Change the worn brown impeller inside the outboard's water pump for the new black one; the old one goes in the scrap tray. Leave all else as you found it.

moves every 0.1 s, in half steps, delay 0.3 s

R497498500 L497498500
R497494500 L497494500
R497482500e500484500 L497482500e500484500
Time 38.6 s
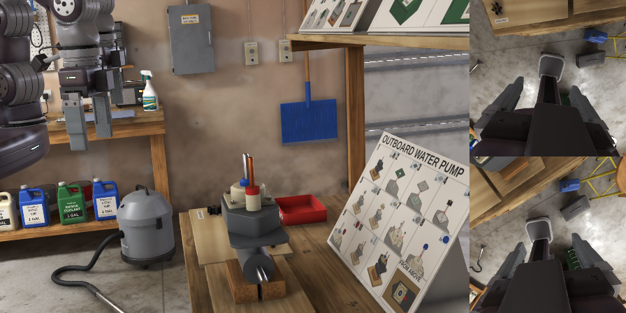C513 R434545487501600500484500401094e375453500 L422541566499600500484500401094e371447593

R499464502e500466500 L497466503e500466500
R497452503e499456502 L497452503e499456502
R496446502e496454502 L496446502e496456502
R497448500e497456500 L497450500e497456500
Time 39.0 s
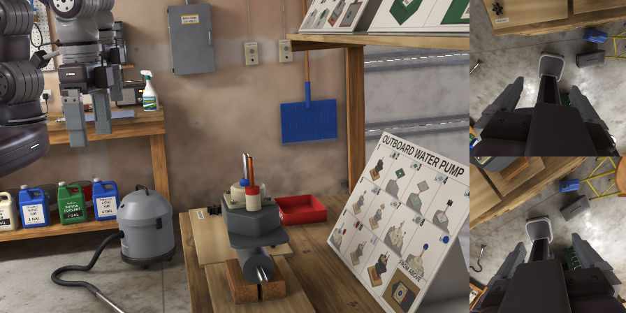C513 R434543487501600500484500401094e375452500 L422538566499600500484500401094e370446593

R497454500e500456500 L497454500e500456500
R499458502e500458500 L499456502e500458500
R499460502e500460500 L499460502e500460500
R497460500e500460500 L497460500e501460498
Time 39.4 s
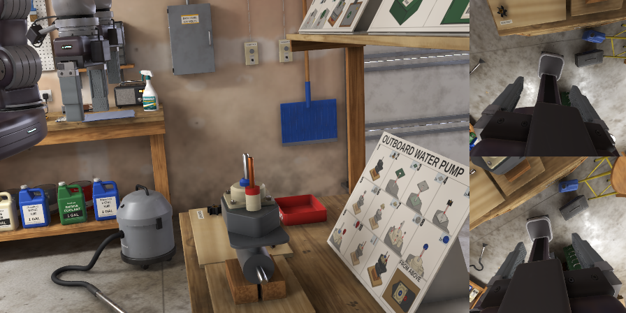C513 R434532487501600500484500401094e374443500 L422528566499600500484500401094e370437594

R497464500e503460500 L497464500e504460498
R497474500e506466499 L497474500e505464497
hold
hold
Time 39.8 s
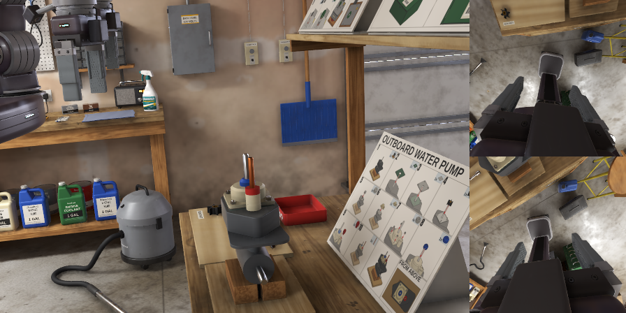C513 R434524487501600500484500401094e375434500 L422519566499600500484500401094e370428594

hold
hold
hold
B502499501
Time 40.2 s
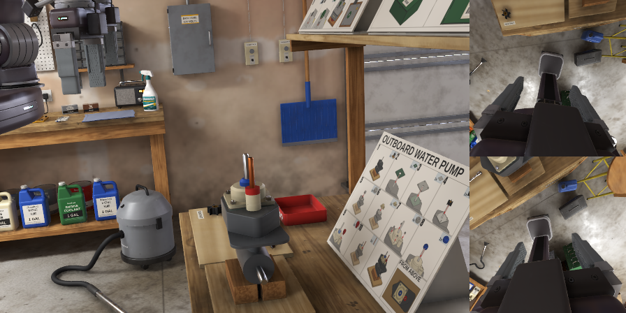C513 R434522487501600500484500401094e375430500 L422517566499600500484500401094e371424593

B508495506
B517489513
B528482521
L509502492 B538477527
B546472533
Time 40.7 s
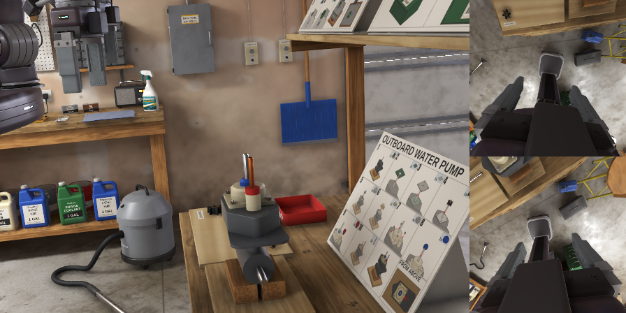C513 R435522488501600500484500401094e377430499 L423517566499600500484500401094e372424593

B553468538
B556466540
B557466541
B556467541
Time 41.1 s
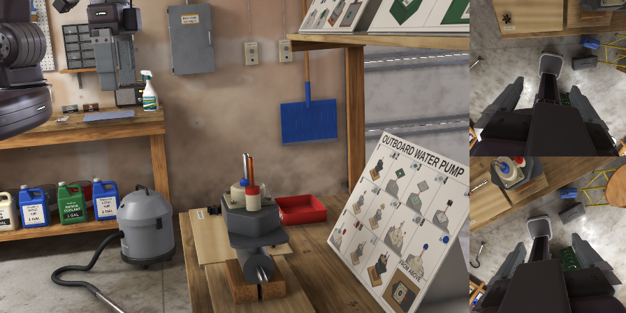C513 R453522484501600500492500400094e394430491 L435517561499600500492500400094e382424584

R495496506 B553469539
B549471535
B542475530
B532480523
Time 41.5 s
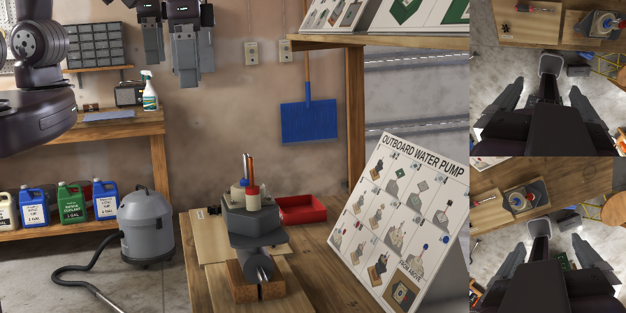C513 R483522480501600501504501400094e423430481 L456517555499600500504500400094e400424572

B522487516
B511493508
hold
hold
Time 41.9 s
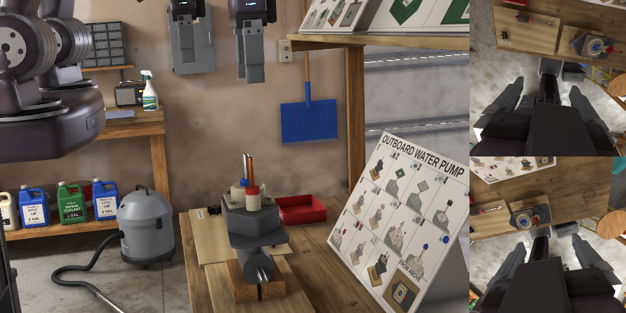C513 R506522481500600501513501401094e445430476 L472518552499600500513500401094e414423564

hold
hold
hold
R485500483 L514512480500500500460
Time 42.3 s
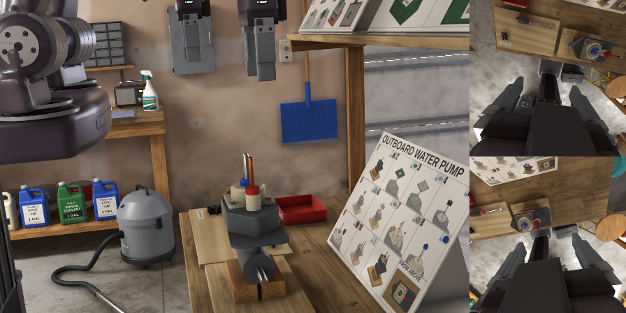C513 R508521481501600501514500401094e448429475 L473517553499600500514500401094e416423563

R457498468 L522524461500500500460
R431496449 L529536439500500500460
R415496436 L536544424498500499484
R409496431499500502500 L542550416
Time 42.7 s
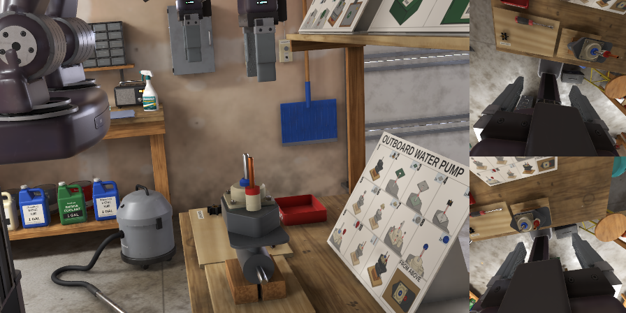C513 R508522480500600501514500401094e448429475 L475518551499600500514500401089e418424563

R409498428 L548554415
R413500432 L550554417
R418498439 L550554417
R434496451 L548554415
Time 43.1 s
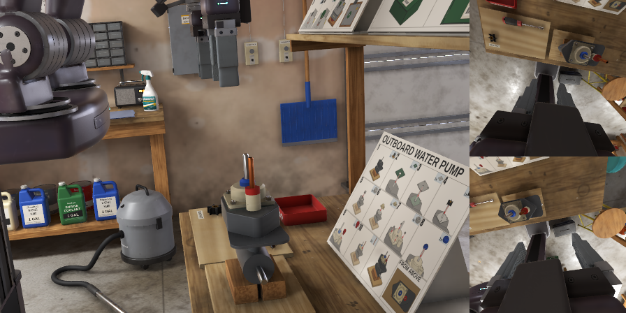C513 R492522468501600501514501401094e434425471 L483527537499600501514501401042e431429555

R452498467499498504500 L546552418
R473498483 L538546431498498496500
L531536446
R496498502 L519526467
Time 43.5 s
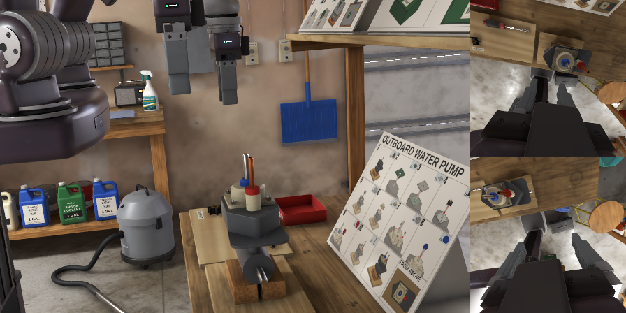C513 R476522455501600501514501401094e422423471 L493539519498600501514501401042e446439544

L507518488
L498508499
hold
L497498500
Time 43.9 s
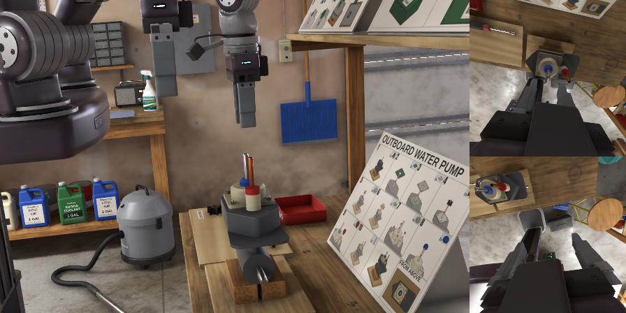C513 R473522452500600501515501401094e421423471 L500547507499600501515501401042e453448536

hold
hold
hold
hold
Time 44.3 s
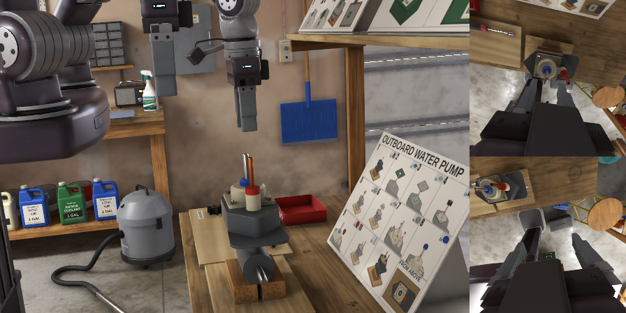C513 R473522452499600500515500401094e421423471 L500548507500600500515500401042e453449535

R496496505 L496496505
hold
hold
R496498502 L496498502
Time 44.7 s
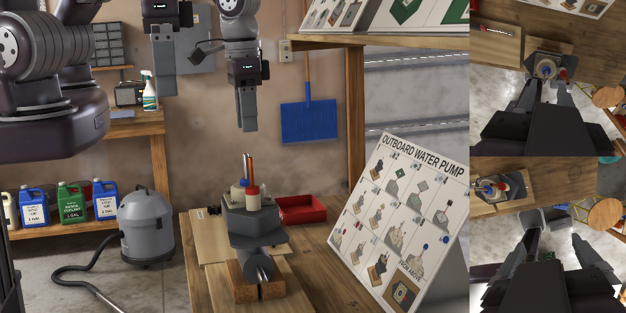C513 R473522452499600500515501401094e421423471 L501548507500600500515500401042e453449535

hold
L493508502
L488528506
L485550506
L488566506
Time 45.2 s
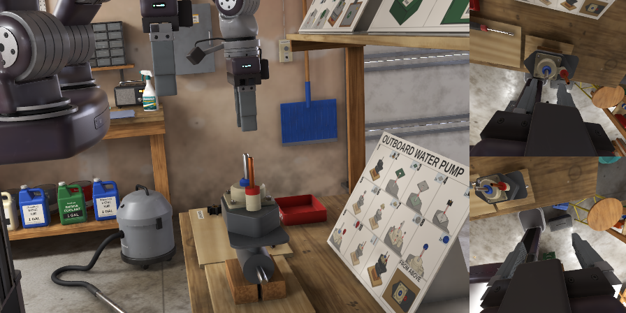C513 R473521452499600500515500401094e420423471 L500548507500600500515500401042e453449536

R497498503 L495574503
L497576503
L497566503
L496548502
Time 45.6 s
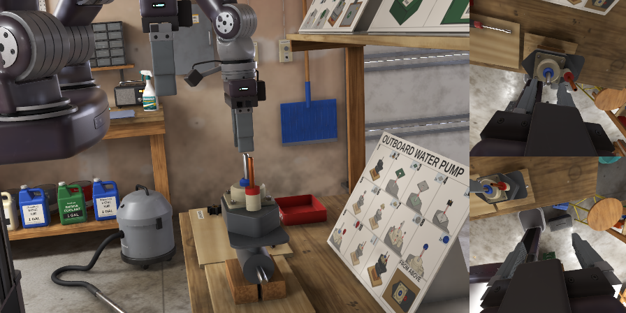C513 R473521452499600500515500401094e420423471 L498560508500600500515500401042e456453534

L496532502
L496520502
L497512503
L497510503
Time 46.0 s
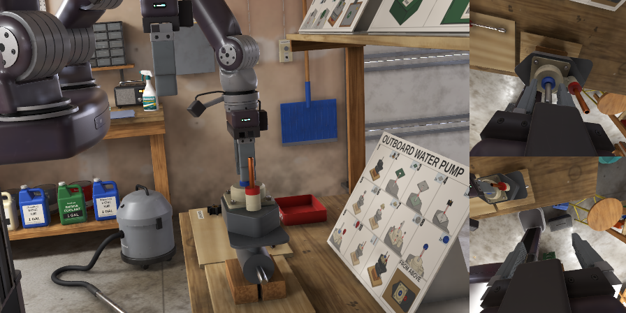C513 R473521452499600500515500401094e420423471 L498572508500600500515500401042e460461531

L499508502
hold
hold
hold
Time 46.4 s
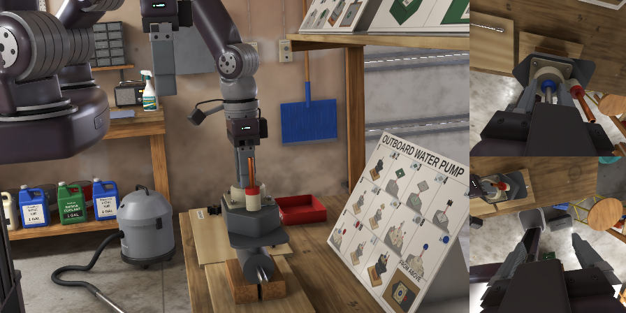C513 R473521452499600500515500401094e420423471 L498575508500600500515500401042e461464530

L499498502
L499494502500500500460
L499494502500500500460
L496494505500500500471
hold
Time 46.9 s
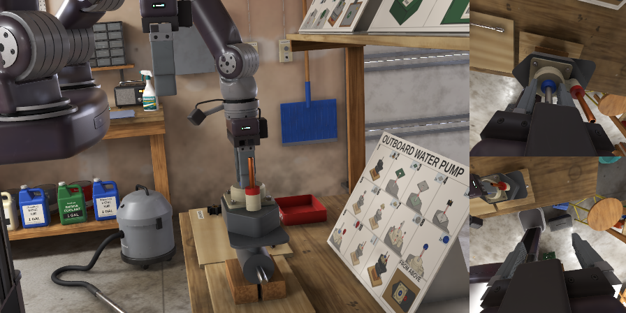C513 R473522452499600500515500401094e420423471 L498575508500600500515500401037e461464530

hold
hold
L497478503
L497456503
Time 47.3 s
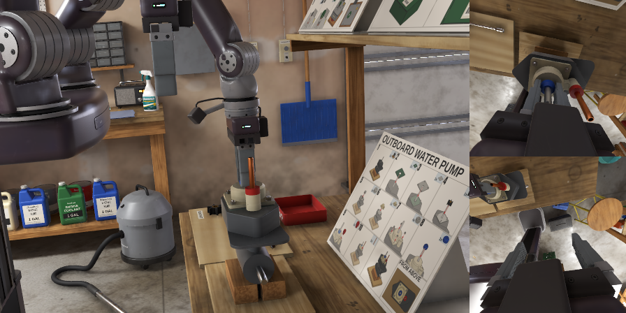C513 R473521452499600500515500401094e420423471 L498575507500600500515500401029e461463530

L495440503
L496436505
L497438507
L495444516
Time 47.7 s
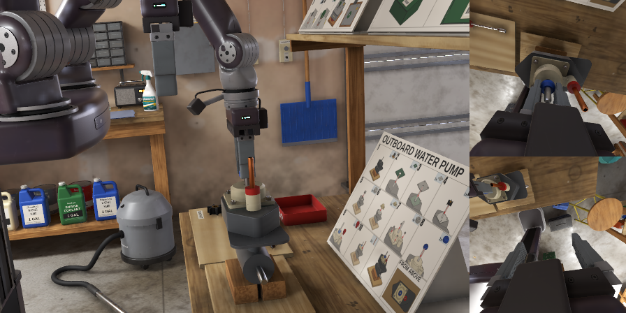C513 R473522452499600500515501401094e420423471 L498569507500600500515500401029e460460531

L494464549
L493488579
L490506598
L490512605
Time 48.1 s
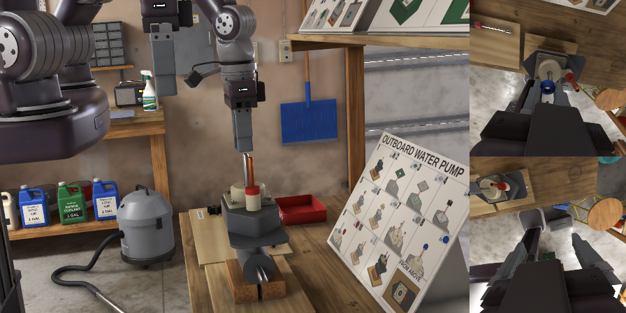C513 R473521452499600500515501401094e420423471 L498557510500600500515500401029e455452534

L490516608
L490520608
L489530602
L490542598
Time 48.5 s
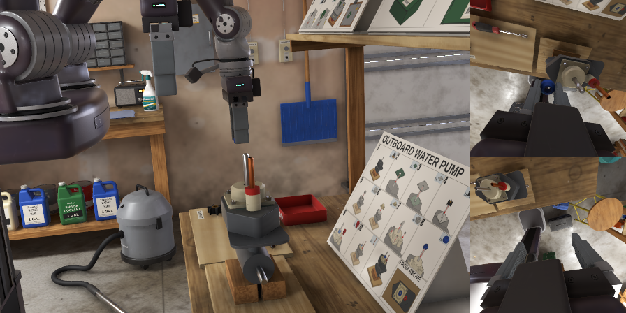C513 R473521453499600500515501401094e420423471 L496559530500600499515500401029e455448544

L492560586
L495576573
L497590554
L497598539
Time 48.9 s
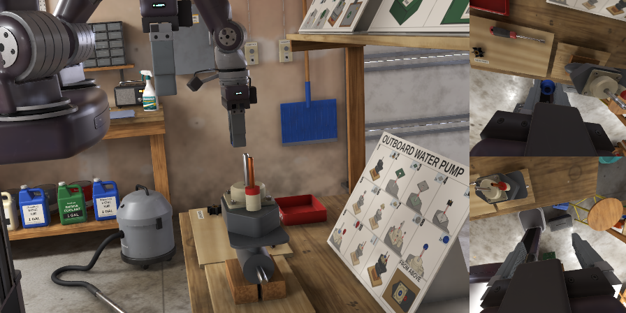C513 R473521453499600500515501401094e420423471 L495566551499600499515499401029e459449556

L497604526
L499604520
L500604516
L500604516
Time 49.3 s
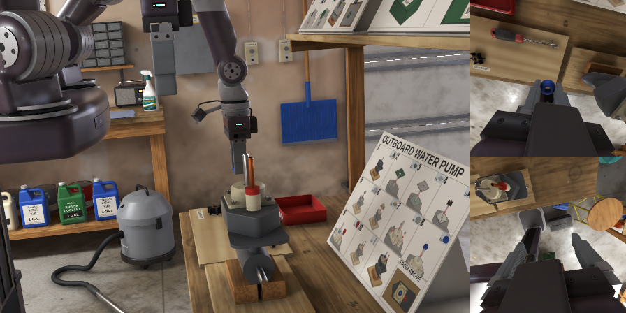C513 R473521453499600500515500401094e420423471 L495585561499600500515500401029e468461562

L499602514
L500594513
L499578507
L499568504
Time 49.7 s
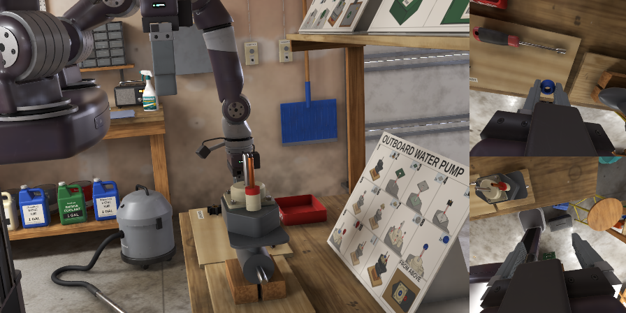C513 R473521453499600500515500401094e420423471 L495608564499600500515500401029e476481565

L499554502
L497542500
L497524500
hold
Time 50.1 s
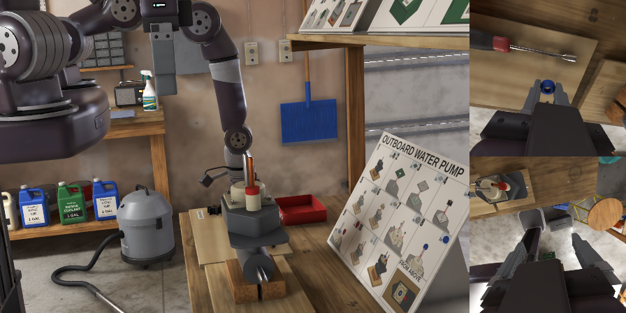C513 R473521453499600500515500401094e420423471 L495624566499600500515500401029e479497566

hold
hold
hold
hold
L498500499
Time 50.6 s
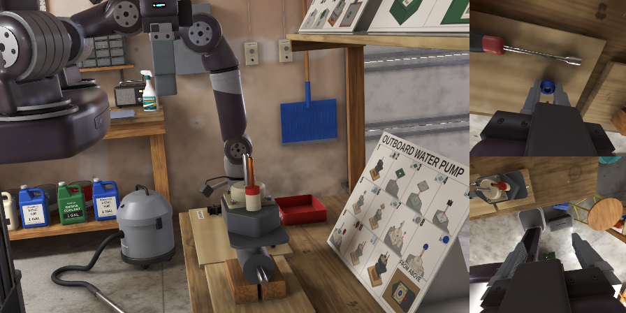C513 R473521453499600500515500401094e420423471 L495628566500600500515500401029e479503566

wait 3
L497500500
L497504500
L497508500
L500506500
L500504500
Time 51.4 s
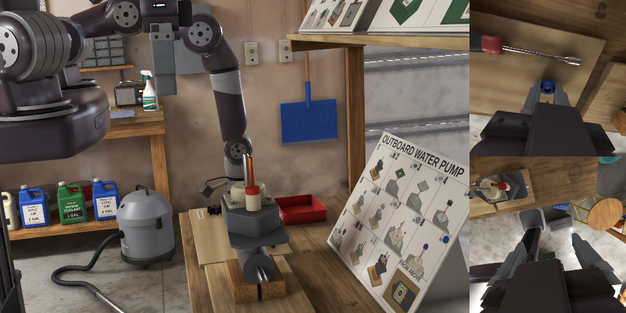C513 R473521453499600500515500401094e420423471 L495628566500600500515500401029e479503566

L499504502
L497506500
L497506500
L497498500
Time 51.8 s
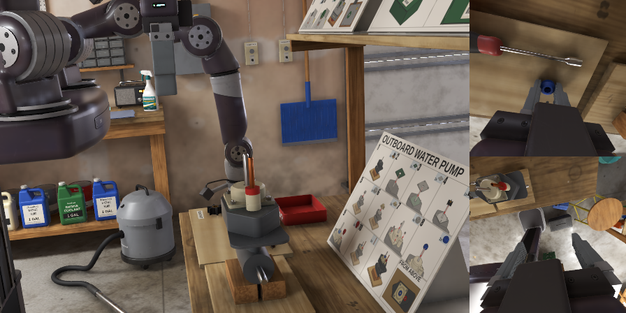C513 R473521453499600500515500401094e420423471 L495630566500600500515500401029e479505566

hold
hold
hold
hold
